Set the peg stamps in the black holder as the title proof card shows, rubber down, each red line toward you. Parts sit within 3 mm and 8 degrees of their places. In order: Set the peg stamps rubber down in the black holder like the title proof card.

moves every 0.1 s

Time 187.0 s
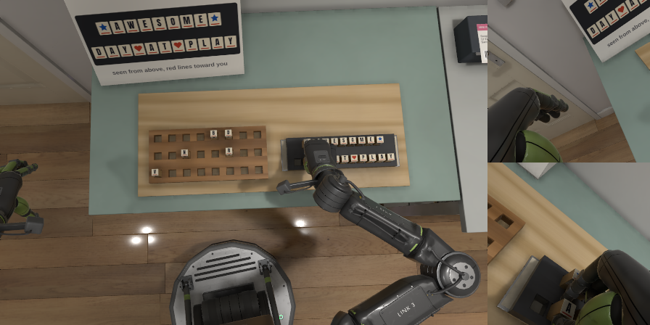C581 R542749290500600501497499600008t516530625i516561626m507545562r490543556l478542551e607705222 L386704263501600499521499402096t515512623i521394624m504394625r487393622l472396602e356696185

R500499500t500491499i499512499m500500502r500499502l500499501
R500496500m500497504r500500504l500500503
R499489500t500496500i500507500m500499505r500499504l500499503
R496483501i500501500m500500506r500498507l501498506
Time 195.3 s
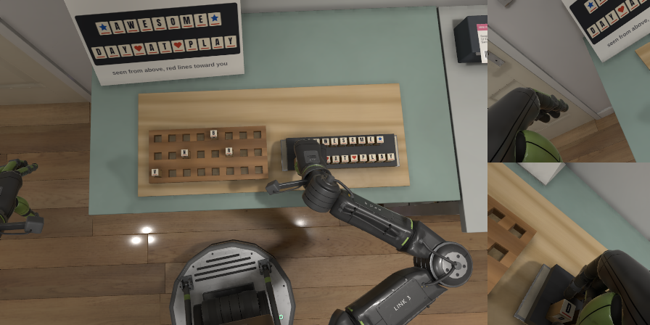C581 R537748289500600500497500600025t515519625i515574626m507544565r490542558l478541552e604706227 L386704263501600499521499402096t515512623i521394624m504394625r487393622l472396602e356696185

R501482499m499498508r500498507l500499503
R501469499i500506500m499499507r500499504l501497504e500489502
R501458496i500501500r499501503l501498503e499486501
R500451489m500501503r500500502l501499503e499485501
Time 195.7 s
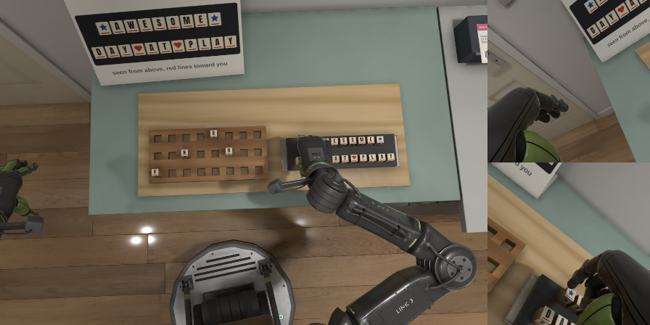C581 R537734288500600501497499600040t515509624i515585626m506543573r490542563l479538557e604702227 L386704263501600499521499402096t515512623i521394624m504394625r487393622l472396602e356696185

R500452481r500500502
R501463472
R502476467r500499501l500501501
R502487472r500499501
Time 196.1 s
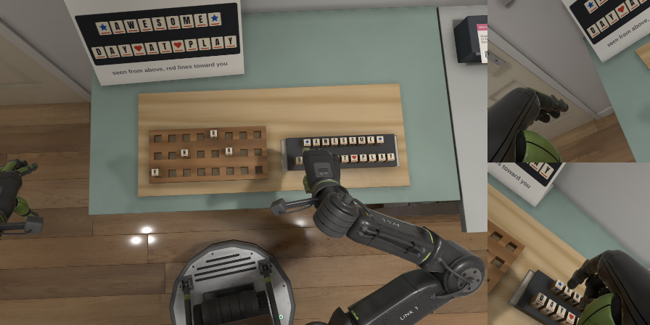C581 R537720276500600501496499600040t515509624i515584626m506544574r490541565l479539559e605697225 L386704263501600499521499402096t515512623i521394624m504394625r487393622l472396602e356696185

R501495482
R501499491r500500501
hold
hold
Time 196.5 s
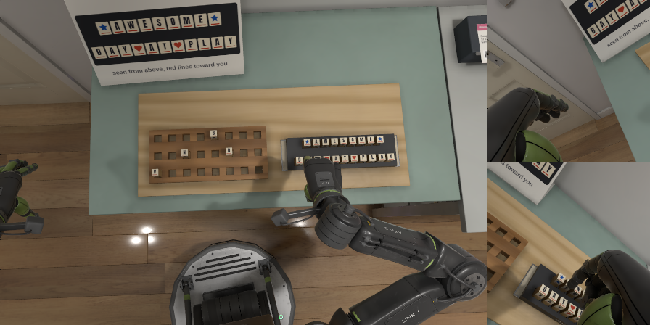C581 R537719273500600501496499600040t515509624i515584626m506544574r490540566l479539559e606697223 L386704263501600499521499402096t515512623i521394624m504394625r487393622l472396602e356696185

hold
hold
hold
hold
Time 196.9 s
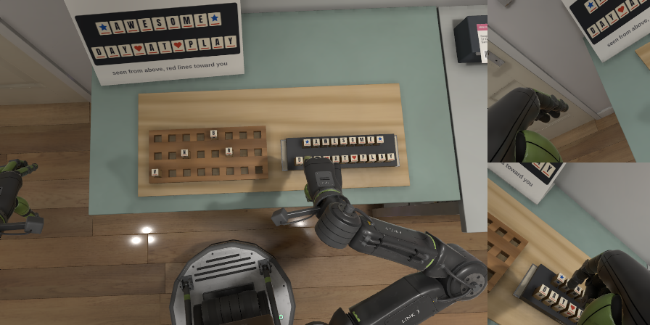C581 R537719273500600500496500600040t515509624i515584626m506544574r490540566l479539559e606697223 L386704263501600499521499402096t515512623i521394624m504394625r487393622l472396602e356696185

hold
hold
hold
hold
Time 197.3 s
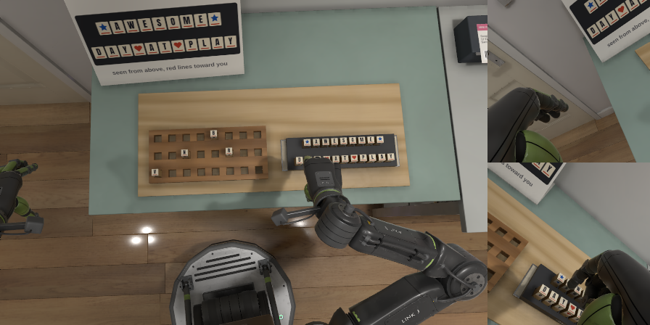C581 R537719273500600500496500600040t515509624i515584626m506544574r490540566l479539559e606697223 L386704263501600499521499402096t515512623i521394624m504394625r487393622l472396602e356696185

done
